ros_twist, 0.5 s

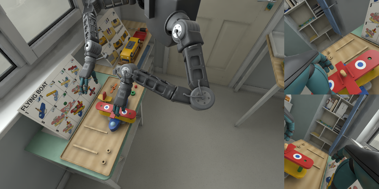R 547 125 167, 17 28 -94, 67 66 32, 96, tips 15 -12 123, 23 106 124, 6 106 125, -10 41 66. L 436 312 133, 4 -5 -100, -71 -71 1, 67, tips 15 -6 124, 24 -87 126, 7 -87 125, -10 -41 66. Base. Camera 500 781 867, -23 -55 -81, -91 42 -3

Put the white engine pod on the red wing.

right_twist: {linear: {x: 0.000, y: 0.000, z: 0.000}, angular: {x: 0.00, y: 0.00, z: 0.00}}
right_gripper: {position: 0.096}
right_thumb: {thumb_x: 0.000, thumb_y: 0.000, thumb_z: 0.000}
right_index: {index_x: 0.000, index_y: 0.000, index_z: 0.000}
right_middle: {middle_x: 0.000, middle_y: 0.000, middle_z: 0.000}
right_ring: {ring_x: 0.000, ring_y: 0.000, ring_z: 0.000}
left_twist: {linear: {x: -0.031, y: -0.099, z: 0.035}, angular: {x: -0.18, y: 0.19, z: -0.59}}
left_gripper: {position: 0.049}
left_thumb: {thumb_x: 0.000, thumb_y: -0.017, thumb_z: 0.000}
left_index: {index_x: 0.000, index_y: 0.019, index_z: 0.000}
left_middle: {middle_x: 0.000, middle_y: 0.017, middle_z: 0.000}
left_ring: {ring_x: 0.000, ring_y: 0.000, ring_z: 0.000}
cmd_vel: {linear: {x: 0.000, y: 0.000}, angular: {z: 0.000}}
